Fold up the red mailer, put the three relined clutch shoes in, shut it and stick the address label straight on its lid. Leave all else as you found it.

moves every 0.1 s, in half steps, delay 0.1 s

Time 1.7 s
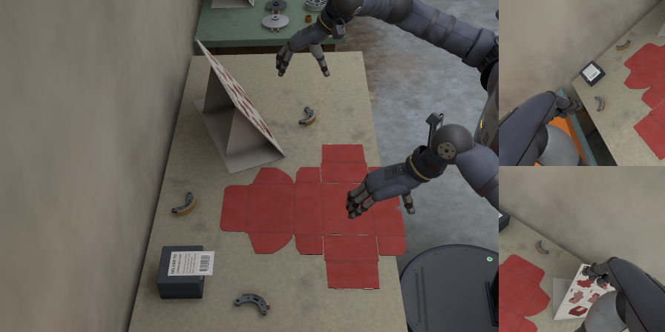C543 R520708559500600500401500516096t515488623i521606624m504606625r487607622l472604602e587697614 L552718448500600500599500485096t515512623i521394624m504394625r487393622l472396602e633704397

R500460500e500458500 L500458500e498460501
R500460500e500460500 L501460502e500460500
R500460500e500460500 L501462502e500460500
R502462499e500460500 L500462500e500462500
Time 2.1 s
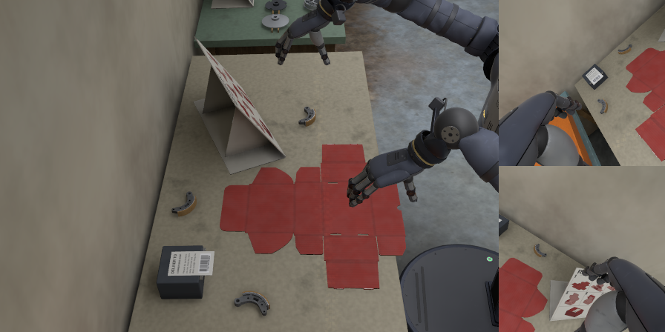C543 R520699559500600500401500516096t515488623i521606624m504606625r487607622l472604602e587688614 L552709448500600500599500485096t515512623i521394624m504394625r487393622l472396602e633695397

R502462499e500462500 L500462500e500462500
R500466500e499464503 L500466500e499468498
R500476500e498470505 L500474500e496478495
R501488502
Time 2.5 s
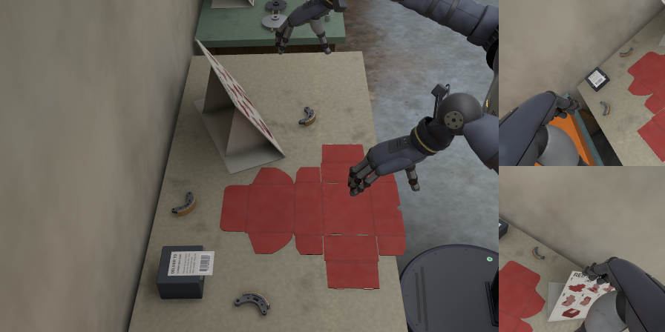C543 R520691559500600500401500516096t515488623i521606624m504606625r487607622l472604602e587680615 L552701448500600500599500485096t515512623i521394624m504394625r487393622l472396602e633687397

hold
hold
hold
hold
R500498500
